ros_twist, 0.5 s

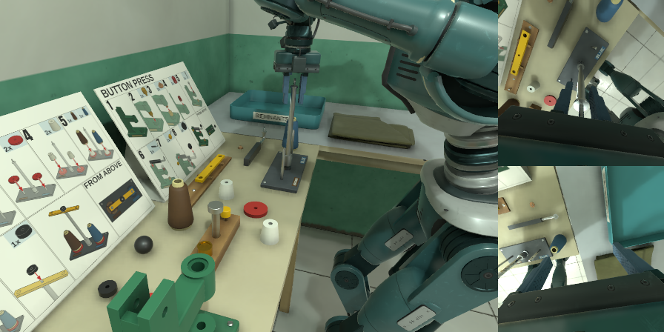R 420 -398 252, 0 0 -100, 0 -100 0, 110. L 365 -118 221, 0 -1 -100, -95 -32 0, 30. Base. Camera 236 730 445, 25 -86 -45, -96 -29 3

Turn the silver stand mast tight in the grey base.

right_twist: {linear: {x: 0.000, y: 0.000, z: 0.000}, angular: {x: 0.00, y: 0.00, z: 0.00}}
right_gripper: {position: 0.110}
left_twist: {linear: {x: 0.000, y: 0.000, z: 0.000}, angular: {x: 0.00, y: 0.00, z: 0.47}}
left_gripper: {position: 0.030}
cmd_vel: {linear: {x: 0.000, y: 0.000}, angular: {z: 0.000}}
